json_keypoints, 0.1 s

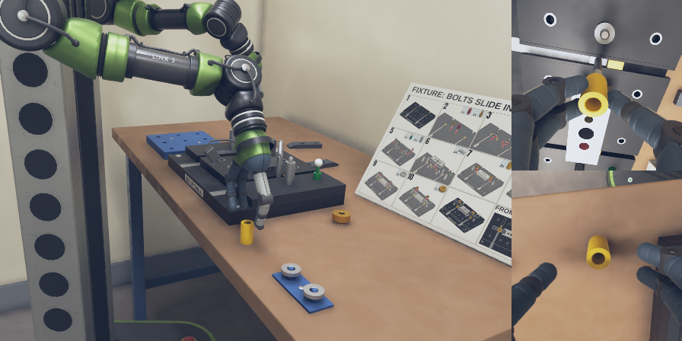R 291 -240 65, 0 0 -100, -41 91 0, 70, tips 0 -44 145, 12 43 147, -12 43 147. L 286 171 163, -2 -3 -100, 87 49 -3, 14, tips 0 16 145, 12 -16 146, -12 -15 147. Base. Camera 250 -1009 413, 6 94 -33, 100 -5 5
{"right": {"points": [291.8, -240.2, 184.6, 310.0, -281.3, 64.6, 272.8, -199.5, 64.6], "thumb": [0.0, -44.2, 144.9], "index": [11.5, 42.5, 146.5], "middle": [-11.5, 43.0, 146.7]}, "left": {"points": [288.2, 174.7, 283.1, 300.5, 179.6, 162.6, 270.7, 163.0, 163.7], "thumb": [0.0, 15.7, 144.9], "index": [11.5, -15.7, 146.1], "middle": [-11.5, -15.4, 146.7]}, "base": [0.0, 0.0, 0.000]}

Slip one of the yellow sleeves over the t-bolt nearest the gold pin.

{"right": {"points": [291.7, -240.2, 184.6, 310.1, -281.7, 64.7, 272.5, -199.1, 64.6], "thumb": [0.0, -45.0, 144.9], "index": [11.5, 43.1, 146.5], "middle": [-11.5, 43.3, 146.7]}, "left": {"points": [288.4, 174.7, 259.9, 294.6, 176.2, 139.6, 277.1, 166.5, 140.3], "thumb": [0.0, 8.4, 142.2], "index": [11.5, -10.4, 144.2], "middle": [-11.5, -8.1, 144.0]}, "base": [-0.1, 0.0, 0.000]}
